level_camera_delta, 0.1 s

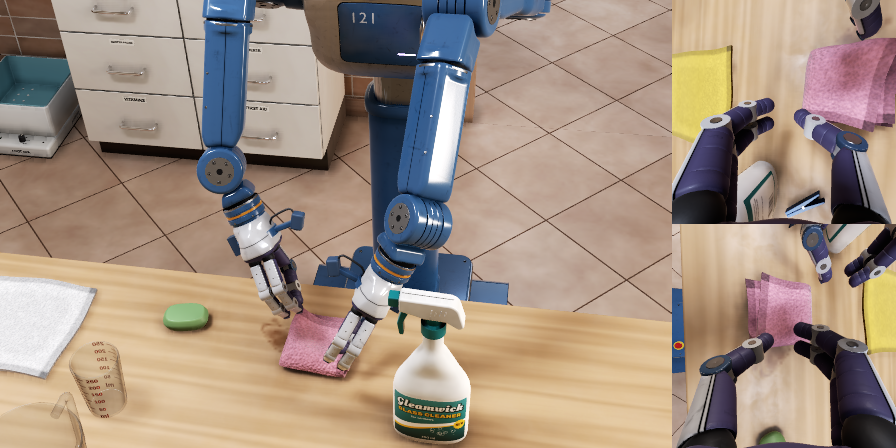R -116 1037 1014, 40 82 -40, -18 -36 -91, 22, tips 0 -20 146, 12 19 146, -12 19 147. L -42 1037 911, -49 84 -23, 18 36 92, 22, tips 0 20 145, 12 -19 147, -12 -19 146. Camera 1113, -3 66 75, 100 5 0

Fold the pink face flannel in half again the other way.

R506502498499500500501t500500500i500500500m500500500 L492504493497499499501t500501500i500500500m500500500
